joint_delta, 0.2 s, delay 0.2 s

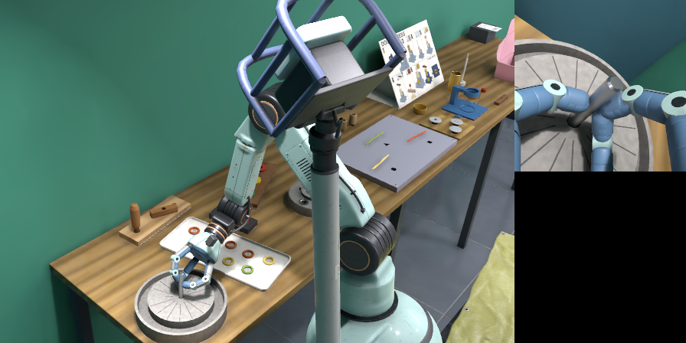R joints -9 31 130 87 66 -80, 305 290 91, -12 91 -39, 99 14 3, 6, tips 0 -18 132, 7 4 131, -5 5 132. Torso joints 261. Base. Camera -550 981 1140, 55 -63 -54, -73 -68 4

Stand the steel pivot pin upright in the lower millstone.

R499499501502499497504t500497500i503502500m497502500
